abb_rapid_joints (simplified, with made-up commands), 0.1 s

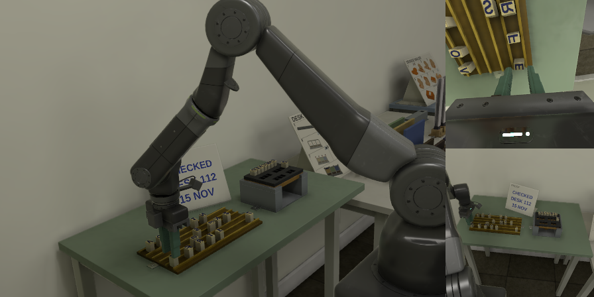R joints -25 55 80 0 45 120, 579 172 55, 0 0 -100, -100 8 0, 27. Torso joints 504. Base. Camera -202 784 609, 66 -69 -30, -73 -68 -6
MoveAbsJ [-25.2,55.1,80.4,0.0,44.5,119.9], v10, fine, tool0;
g_MoveTo 26.8;
Set_torso [503.6];
Set_base [0.0,0.0,0.0];

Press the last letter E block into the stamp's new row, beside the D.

MoveAbsJ [-25.2,55.0,80.3,-0.1,44.8,120.4], v10, fine, tool0;
